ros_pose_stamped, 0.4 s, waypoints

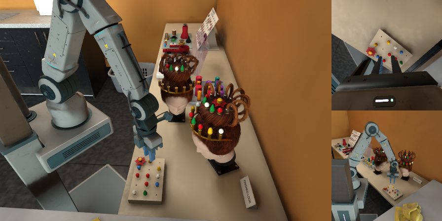R 154 -375 71, 0 0 -100, -16 -99 0, 24. Base. Camera -176 -779 674, 57 55 -61, 68 -74 -2
pose: {position: {x: 0.1542, y: -0.3751, z: 0.0712}, orientation: {x: -0.997, y: 0.079, z: -0.001, w: 0.001}}
gripper: {position: 0.0238}
base: {forward: 0.0000, left: 0.0000, turn_left: 0.000}

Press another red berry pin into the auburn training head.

pose: {position: {x: 0.1302, y: -0.3809, z: 0.0162}, orientation: {x: -0.997, y: 0.077, z: -0.001, w: 0.000}}
base: {forward: -0.0001, left: 0.0000, turn_left: -0.001}
